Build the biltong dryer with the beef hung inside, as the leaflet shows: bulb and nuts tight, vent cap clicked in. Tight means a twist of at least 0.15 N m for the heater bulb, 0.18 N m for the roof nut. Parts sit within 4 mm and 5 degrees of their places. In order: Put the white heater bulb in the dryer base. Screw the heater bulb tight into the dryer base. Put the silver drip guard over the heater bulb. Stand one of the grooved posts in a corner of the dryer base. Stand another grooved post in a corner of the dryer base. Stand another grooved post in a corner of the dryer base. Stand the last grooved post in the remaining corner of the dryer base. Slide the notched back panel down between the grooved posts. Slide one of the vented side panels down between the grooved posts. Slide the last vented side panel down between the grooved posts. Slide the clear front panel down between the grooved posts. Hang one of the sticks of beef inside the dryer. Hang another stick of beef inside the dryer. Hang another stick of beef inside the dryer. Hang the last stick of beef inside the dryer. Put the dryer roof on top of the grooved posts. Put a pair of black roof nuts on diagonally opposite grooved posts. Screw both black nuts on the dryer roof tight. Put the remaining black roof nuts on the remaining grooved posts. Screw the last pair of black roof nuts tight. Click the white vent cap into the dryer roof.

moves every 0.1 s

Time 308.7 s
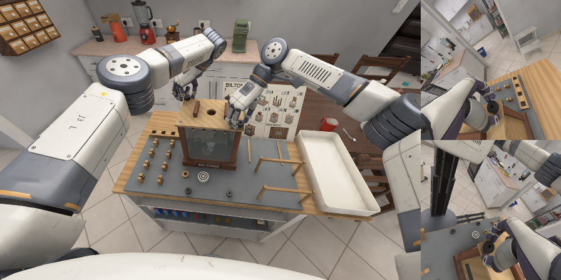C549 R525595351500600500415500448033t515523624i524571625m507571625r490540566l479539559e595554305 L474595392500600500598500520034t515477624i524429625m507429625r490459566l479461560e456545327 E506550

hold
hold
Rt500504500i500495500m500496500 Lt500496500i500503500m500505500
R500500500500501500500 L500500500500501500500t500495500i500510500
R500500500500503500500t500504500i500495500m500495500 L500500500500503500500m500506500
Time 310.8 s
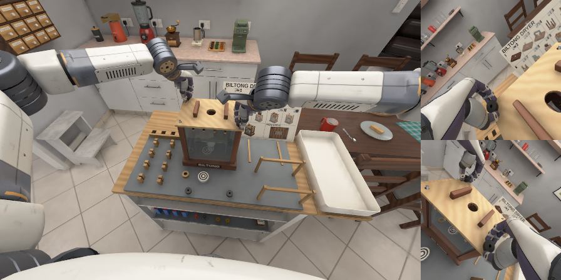C549 R525595352500600501498499600019t515529624i524564625m505564625r490541557l478541551e606536297 L474596391499600500467499406020t515471624i524437625m507436625r490458557l478458551e403539317 E506550

R500500500500546500500 L500499501500545499500t499483495i498508498m499509497r500499499
R500500500499546499500r500502499 L500499502500545499500
R500500500499545499500 L499499502500544499500t500483495
R500500500499546499500e459498519 L500499502500546499500e513536510
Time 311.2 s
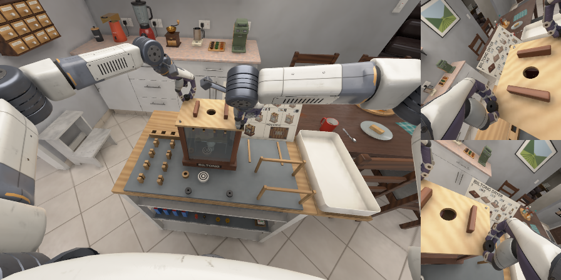C550 R525595352500600500555500583019t515529624i524564625m505564625r490543556l478541551e592534305 L474595391499600500420499441020t515472624i524437625m506436626r490457556l478458551e401545316 E506550

R500500500500549500500e456487515 L500499502500549499500t500484495i499508497e526543516
R500500499500552500500e453479511 L500500501499552499500t499485496i499507498m500508497
R500500499500550499500e456481508 L499500500499550500500
R501500499500548499500e459481504 L500500500499549500500i498507498
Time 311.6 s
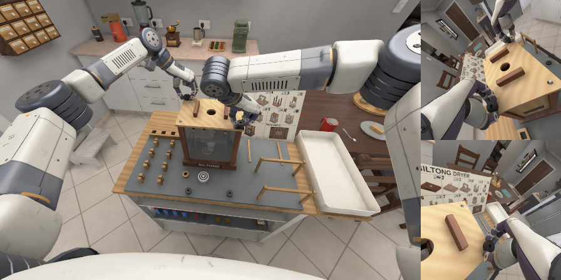C550 R525596351500600500595500531019t515529624i524564625m505564625r490543556l478541551e576529309 L474596391500600501400500503020t515471624i524437625m506435626r490457556l478458551e413556322 E506550

R501500500500536500500e469484501 L501499500499537500500
R501500500500520500500t501520493 L501499499499520500500
hold
L500499499
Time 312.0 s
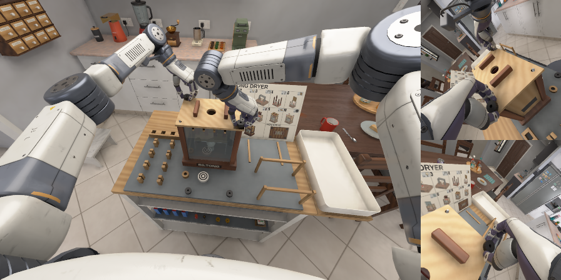C550 R525595351500600500600500506019t514529624i524564625m505564625r490543556l478541551e567525310 L474595391500600500404500528020t515472624i524437625m506435626r490457556l478458551e426554326 E506550

hold
Rt502521493i498489496
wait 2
Rm501490496
Rt502522493 L501498499
Ri499488496
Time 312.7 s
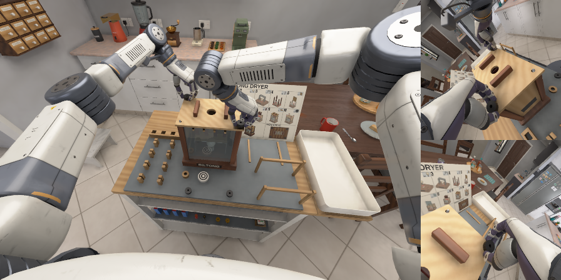C549 R525595351500600500600500506019t514529624i523564625m507564625r490543556l478541551e567525310 L474595391500600500404500528020t515472624i524437625m506436626r490457556l478458551e427554326 E506550

hold
hold
R500500500500497500500t502515496i498492498m499493498 L500499500500497500500t500490497i499505498m500506498
R500500500500492500500t500505499i499498499m500498499 L500499500500493500500t500497499i500501499m500502499
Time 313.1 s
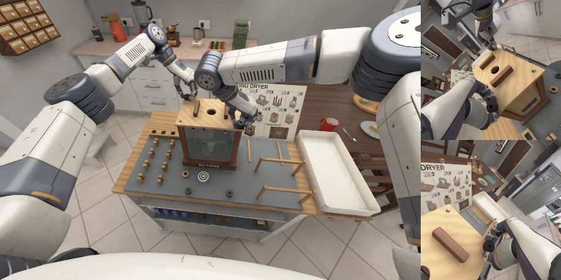C550 R525595351500600500600500509020t515529624i524564625m506564625r490543556l478541551e567525310 L475595391500600500403500526021t514472624i524437625m506435626r490457556l478458551e426554326 E506550

R500500500500481500500t500499500i500501500m500501500 L500499500500482500500t500501500i500499500m500499500
R500500500500470500500t499497500i500503500m500504500 L500499499500470500500t500503500i500496500m500496500
R500500499500459500500t499495500i500505500m500505500e525488490 L499499499500458500500t500505500i500494500m500494500
R500499499500451500500t500495500i500506500m500506500r500499502l501498503 L499499499501451500500t501505500i500493500m500494499r500502503l500501501
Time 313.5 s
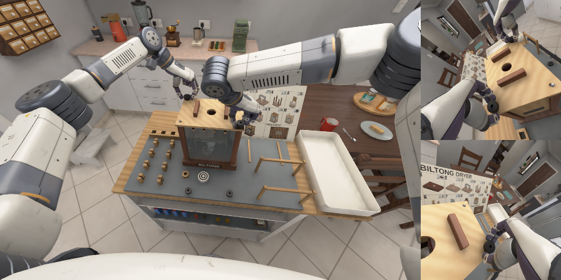C550 R525595352500600500587500549028t514525624i524568625m507569625r490543556l478541551e573522308 L474595391499600500401499484030t514476624i524432625m506430626r490457556l478458551e413556322 E506550

R501499499500448500500i500504500r500498506l500498505 L500500499501448500500t501503500i500496500m500497499r500502506l501502505
R501499500500450500500t501499500m500501500r500498504l500499504e541496484 L501500499501449499500t501500500r500501504l500501504
R501500500500452500500r500499506l500500502 L502500500500452499500r500500503l500500504
R501501501500452501500r500499505l500500502e542502481 L501500500500452499500r500500502l500501504e492493495
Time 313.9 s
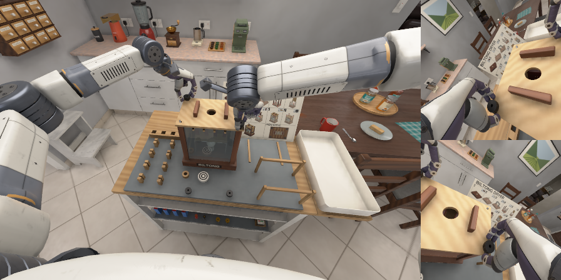C549 R525595352501600500538500593033t515523624i524571625m507571625r490541562l478540556e588520302 L474595392499600500432500427034t515478624i524429625m506429625r490459561l478460556e400554317 E506550

R501501500500452501500 L501500500500451499500
R501500500500451501500 L501501500500450500500r500500502l501501503
R500500500500450500500r500500501l501500502e535510480 L501500501500449500500r500500502
R501500501500450500500e528505481 L501500501500449500500r500500502
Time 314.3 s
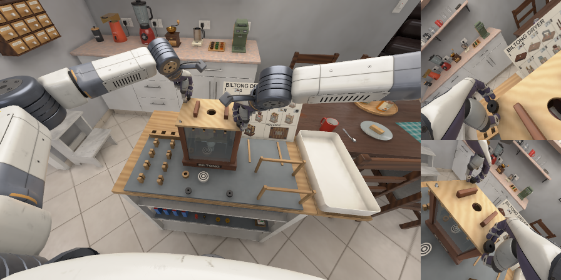C549 R525595351501600500473500596033t515523624i524571625m507571625r490540566l479539558e603523294 L475595391500600500491500400033t515477624i524429625m506429625r490459564l479461559e403551318 E506550

R501500501500454501500 L500500501500453500500r500500502
R500499502500458501500l500500501 L499501500500457501500
R500500501499460501500 L499501500499459501500
R500500501499460501500e511534503 L500501500499459501500e538496512
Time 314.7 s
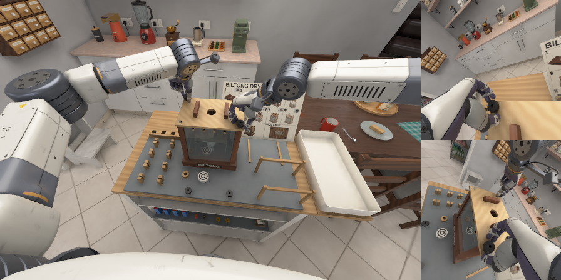C549 R525595351501600500426501567033t515523624i524571625m507571625r490540566l479539559e609527291 L474595391501600501547500411033t515477624i524429625m506429625r490459566l479461560e414550323 E506550

R500500501500459501500e510549506 L500500500499458500500
R500500501500458501500e501557512 L501500500499458501500
R501501501500452500500e488559518 L501501500498452500500e548498509
R501501500500444500500 L500502500498444501500e560488507
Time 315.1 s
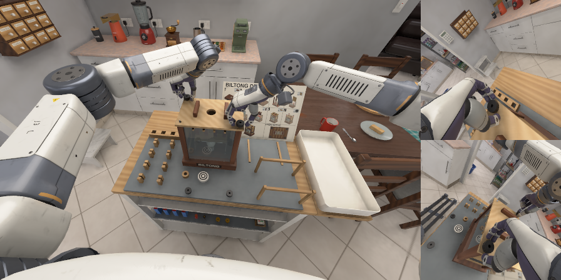C549 R525595352500600500401500514033t515523624i524571625m507571625r490540566l479539559e610547295 L474595392501600500588499453033t515477624i524429625m506429625r490459566l479461560e429550327 E506550

R500501500500445500500 L499501500499445501500e561483504
R499500501500451500500 L500499500500451501500e558486500
R499500500500458499500 L500499499500459500500e552496497
R498499499500471499500 L500498499500472500500
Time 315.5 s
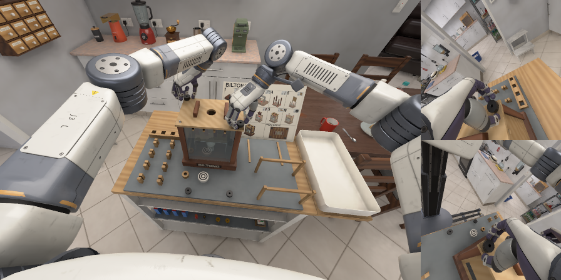C549 R525595351500600500412500453033t515523624i524571625m507571625r490540566l479539559e598554304 L475595391500600500599500515033t515477624i524429625m506429625r490459566l479461560e451545327 E506550

hold
hold
R501501500500500500500
L500500500500500500500
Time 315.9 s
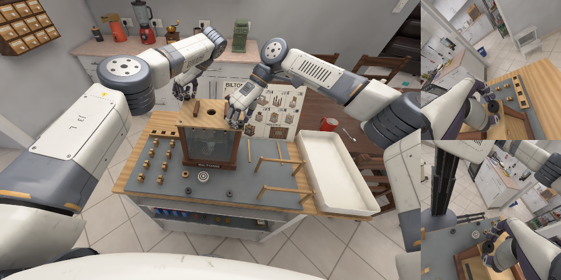C549 R525595351500600500415500448033t515523624i524571625m507571625r490540566l479539559e595554305 L475595391500600500598500520033t515477624i524429625m506429625r490459566l479461560e456545327 E506550

hold
hold
R500500500500501500500t500504500i500491500m500496500 L499500500500501500500t500495500i500504500m500510500
R500500500500502500500 L499500500500502500500
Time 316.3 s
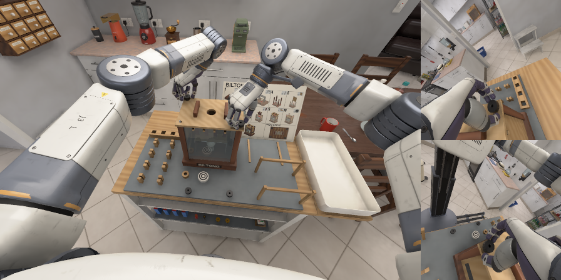C549 R525595351500600500414500448028t515525624i524566625m507569625r490540566l479539559e595554305 L474595391500600500598500519028t515475624i524431625m506434625r490459566l479461560e456545327 E506550

R500500500500504500500t500504500i500496500m500496500 L499500500500504500500t500495500i500504500m500504500
R500500500500506499500t500499500m500496500 L500500500500506500500t499500500i500504500e491495500
R500500500500513500500m500496500 L500500500500513500500i500504500m500499500
R500500500500524500500t500503500i499497500m500499500 L500500500500524500500t500501500i500504500
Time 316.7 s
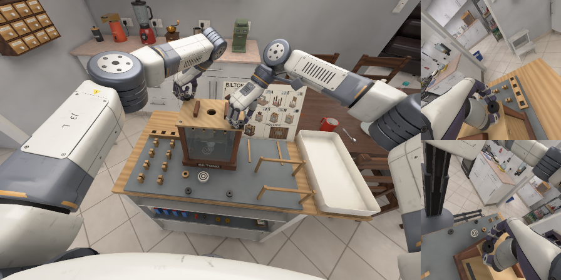C550 R525595352500600500409500459025t515525624i524565625m507564625r490540566l479539559e597554304 L474595391500600500600500507024t515475625i524436625m506435625r490459566l479461560e452544327 E506550

R501500500500538500500t501515497i498492498m499495498r500500498l500500499 L499500500500537500500t501489497i499503499m500505498r500500499l500500499
R501500499500550500500t502522494i498489497m499492496r500500497l501500497 L500499500500550500500t502479494i499506498m499509497r500500497l500500497e446481496
R500499499501555500500t502516495i499491497m500494497e533483475 L500500499500555500500t502475492i498509497m499511496l501500497
R500499499501552501500t503517495i499490497m500493497r500500497 L500499498500552500500t501476492i498511496m499511495r500500497
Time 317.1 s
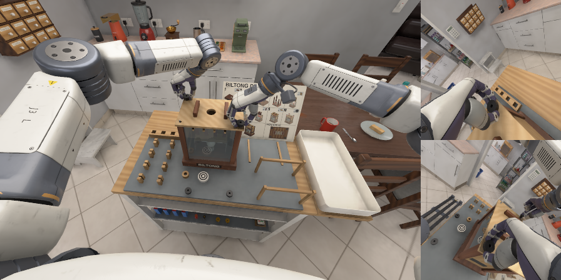C549 R525595352501600500401501514020t514529624i524564625m506564624r490540563l479539557e608551296 L474595392499600500588501453020t516471624i524436625m506436625r490459563l479461557e434538326 E506550

R499499499501548501500t504520493i498488496m500491496r500500497l500500498e518475483 L499499499500548499500t501474490i498513495m500513494r500500497l501499497
R499499500501546501500t505523492i497487496m499490496l500500498 L499499500500546499500t501475491
R499499500500545500500t505524491i497487495m499489495r500500497l500500498e500471496 L500499501500545499500i499512496m500512495r500500497l500500498
R500499500500545500500l500501498 L500499500500544499500t501476491r500499497l500500498
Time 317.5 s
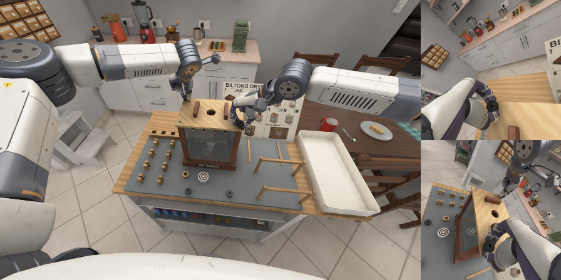C549 R525596351501600500432501574019t514529624i523564625m505563624r490540560l479540554e613542291 L474596391499600500538500407019t516471624i524437625m506436625r490460560l479460554e417537322 E506550

R500499500500547500500t504522492m500490496r500501497l500501498e488479507 L500499500500547499500e464505486
R500499500501550500500m500491496l500501498 L500499500500549499500t500478492i498510497m500511496r500499498l500499498
R499499500501550500500 L500499501500550499500r499499498e471503486
R499499501500549500500t503521493i498487496r499501499l500501498 L499499501500547499500t500479493m500510496
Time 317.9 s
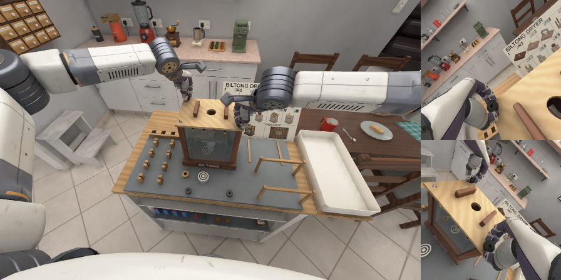C549 R525596351500600500490500599019t514529624i523564625m505563624r490541557l478541552e607536295 L475595391499600499474499403019t515470624i524436625m506436625r490458557l479459552e404539317 E506550

R500499501500547500500e464490522 L499499501501546499500t500480493r500499499l500499499
R500499501500547499500t503520494m500492497r500501499 L500500501500546499500
R500499500500545499500r500501499 L500499501500545499500
R500499500500545499500t503519494i499488496e461498519 L500499502500544499500i499510497e507530508
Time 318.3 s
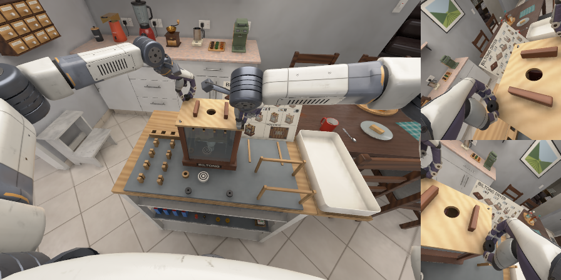C549 R525595352500600501548500588019t514529624i523564625m505563624r490542556l478542551e594533303 L474595391499600500424499435019t515471624i524436625m506436625r490458556l478459551e400544316 E506550

R500499500499548500500t504519494r500501499e458494517 L500499501500547499500r499499499e520538512
R500499499499552500500e452481513 L500499501500551500500t500481494e534539517
R500499499500552500500e454481510 L500500500500552500500
R501499499500551499500e457484507 L501500499500551500500
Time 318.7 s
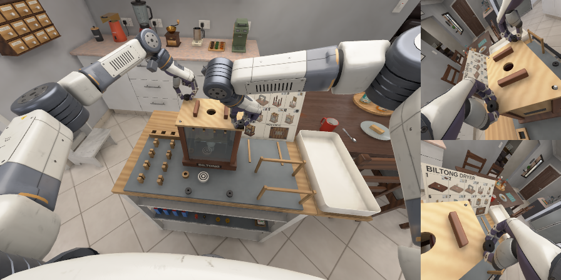C550 R525596351500600501592500538019t514529624i524563625m505563624r490543556l478542551e578529309 L474596391500600500400500495019t515471624i524437625m506436625r490457556l478459551e411557321 E506550

R501499499500544499500t504518494m500492497e463489505 L501500499500545500500
R501499500500528500500 L501500499500529500500
R500499500500512500500
R500499499t503511497i498492497m500495498
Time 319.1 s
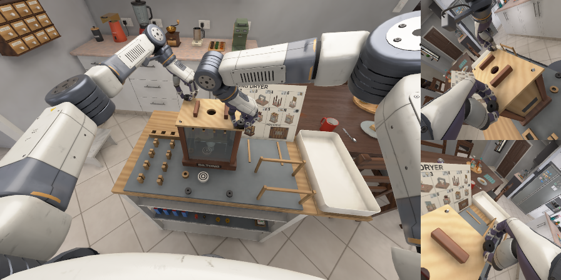C550 R525596351500600500600500506019t514529624i524563625m506563625r490543556l478542550e568526310 L474596391501600500404501528019t515471624i524437625m506436625r490457556l478459551e426555326 E506550

hold
Rt503512497 L500499500500500501500
Rt503513496 L500499500
Rt503515496i498491498
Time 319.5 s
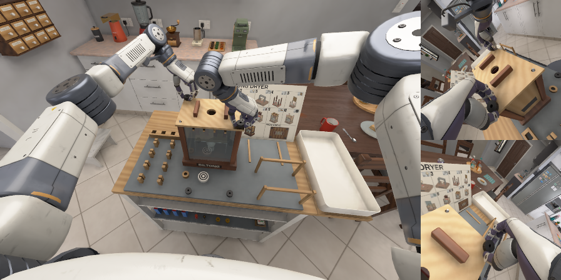C550 R525596351500600500600500506020t514529624i524564625m506563625r490543556l478542550e568526310 L474596391500600500404500528019t515471624i524437625m506436625r490457556l478459551e427555326 E506550

R501499500t503517495i498488497m500492497
Rt503518495
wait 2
R501499500500497500500t502512497i499492497m500495498 L500500500500497500500t500487496i498506498m500507497
R501499500500493500500t501504499i500498499m500499499 L500499500500493500500t500496499i500502499m500502499
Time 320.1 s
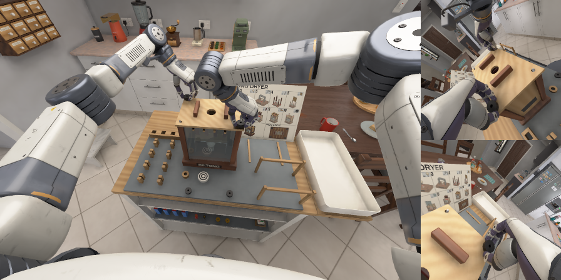C550 R525596351500600500600500507020t514528624i524563625m506563625r490543556l478542550e568526310 L474596391500600500404500527020t515471624i524437625m506436625r490457556l478459551e426555326 E506550

R500499499500482500500t500499500i500501500m500501500e508492496 L500499499500482500500t500501500i500499500m500499500
R499499499500470500500t500497500i500503500m500504500 L500500499500470500500t500503500i501497500m500497500
R499499499500458500500t499495500i500506500m500506500r500500501 L499500499500458500500t501505500i500494500m500495500r500500501
R500499499500450500500t499495500i499507500m500507500r500499502l500499501e533489487 L499499499500450500500t501505500i500493500m500494500r500501502l500501504
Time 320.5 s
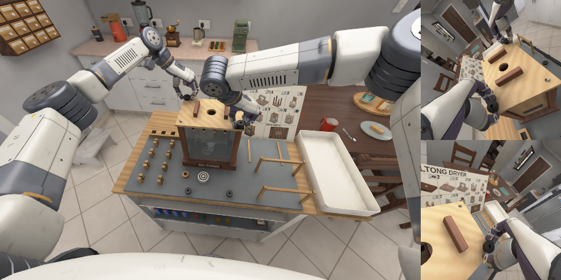C550 R525596351500600500591500542027t515525624i524567625m506567625r490543556l478542551e574523308 L474596392499600500400499492027t514475624i525433625m506433625r490457556l478459551e413558322 E506550

R501499499500448500500t500497500i499505500m500504500r500498506l500498505 L500499499500448500500t501503500m500496500r500502506l500501503
R502500499500450500500t500499500i500502500r500499504l500499504 L502499500501449499500i499498500r500501504l501502506
R501501500500452500500t501501500r500499503l501499506e540500483 L502500500501452499500m501500500r501503504l501501504
R500501501500452500500r500498503 L502500500500452499500r501502504l500500503
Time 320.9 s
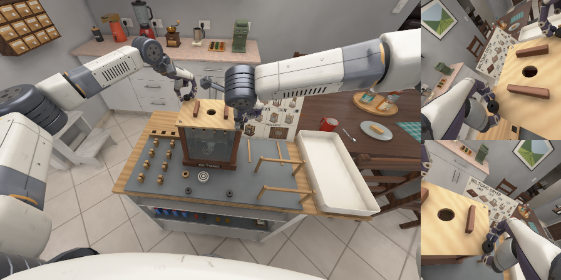C549 R525595351500600500545500589034t515522624i524571625m506571625r490541561l478540555e589521302 L474595392499600500427499432034t515477624i524429625m506429625r490459561l478461557e400555317 E506550

R500500500500452500500m501500501r500498503l501499504 L500500500500452499500l500500502
R501500500500452500500r500499503l500500502e540510479 L500500500500450500500r500500502
R501500500499450501500 L501500501500449500500r499499502l501501501
R501501500499450501500e528505481 L502500501500449500500
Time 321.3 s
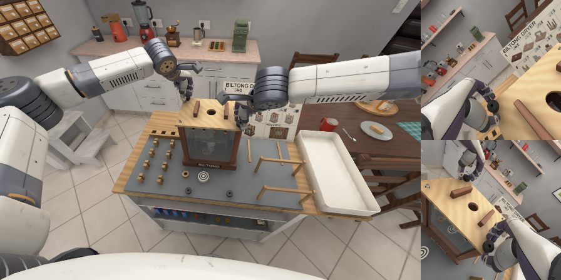C549 R525595351501600500481500598033t515523624i524571625m507571626r490539564l479539559e603524294 L474595391500600500483500401034t515478624i524429625m507429625r490461565l478461559e403551318 E506550

R501501501499454501500r500501501 L501500501500453500500
R501500502500458501500 L500500501500457501500
R500500501500461501500r500501501 L499500501499460501500
R499500501500460501500e511534502 L499501500499460501500
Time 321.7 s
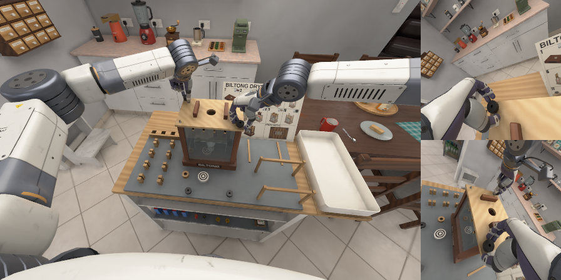C549 R526595351501600500431501572033t515523624i524571625m507571626r490540565l479539559e610528290 L474595392500600501540501408034t515478624i524429625m507429625r490460566l479461559e414550323 E506550

R499500501500459501500e508549507 L500501499499459500500
R500500501500458500500e499557513 L501501500499457500500
R501501501500451500500e488560518 L501501500499451500500e551496511
R501501500499444500500 L501502500499445501500e558487507
